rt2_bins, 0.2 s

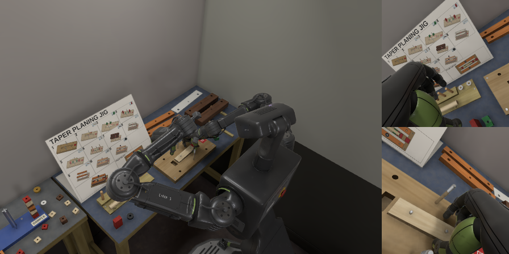R 453 -144 50, 1 7 -100, 100 0 1, 26, tips 15 18 124, 15 73 125, 6 44 64, -10 42 57, -22 41 52. L 395 102 288, 0 0 -100, -100 -8 0, 42, tips 15 -7 125, 16 -85 126, 6 -44 74, -10 -40 66, -22 -39 60. Base. Camera -189 710 1204, 44 -58 -68, -75 -65 7

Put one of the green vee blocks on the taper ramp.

0 130 115 151 127 128 123 182 128 129 128 128 128 128 128 127 131 128 128 131 128 128 129 124 131 89 127 129 129 177 128 123 127 128 133 127 128 128 128 128 128 128 128 128 128 128 128 128
